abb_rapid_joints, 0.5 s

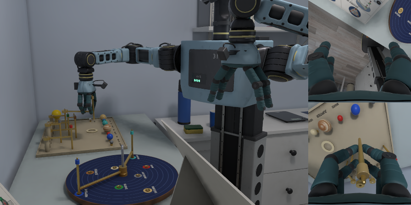R joints 84 104 -86 116 90 -89 -25, 335 -475 149, -1 -1 -100, 79 61 -1, 1, tips 18 -7 129, 19 10 130, -19 10 131, -19 -8 131. L joints 113 69 -86 120 -69 108 -35, 371 261 307, 0 0 -100, 0 -100 0, 112, tips 19 66 131, 19 -66 131, -19 -66 131, -19 66 131. Torso joints 726. Base. Camera 1007 615 448, -69 -70 -21, -71 70 0
T_ROB_R: MoveAbsJ [84.1,103.8,-85.7,116.1,90.1,-88.6,-25.1], vmax, fine, tool0;
T_ROB_R: g_MoveTo 0.8;
T_ROB_R: Set_thumb [18.3,-7.4,129.1];
T_ROB_R: Set_index [18.6,9.5,130.4];
T_ROB_R: Set_middle [-18.6,9.5,130.5];
T_ROB_R: Set_ring [-18.6,-7.6,130.6];
T_ROB_L: MoveAbsJ [113.5,68.9,-85.9,120.3,-68.9,107.8,-34.9], vmax, fine, tool0;
T_ROB_L: g_MoveTo 111.7;
T_ROB_L: Set_thumb [18.6,66.1,131.0];
T_ROB_L: Set_index [18.6,-66.1,131.1];
T_ROB_L: Set_middle [-18.6,-66.1,131.1];
T_ROB_L: Set_ring [-18.6,66.1,131.0];
Set_torso [725.5];
Set_base [0.0,0.0,0.0];

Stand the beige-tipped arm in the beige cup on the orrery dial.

T_ROB_R: MoveAbsJ [81.9,80.0,-82.1,125.8,88.7,-91.1,23.0], vmax, fine, tool0;
T_ROB_R: g_MoveTo 0.0;
T_ROB_R: Set_thumb [18.4,17.5,112.6];
T_ROB_R: Set_index [18.6,-30.4,97.4];
T_ROB_R: Set_middle [-18.6,-31.1,96.4];
T_ROB_R: Set_ring [-18.6,32.4,96.6];
T_ROB_L: MoveAbsJ [113.5,69.0,-85.9,120.4,-68.8,107.8,-35.0], vmax, fine, tool0;
Set_base [-0.1,0.1,0.0];
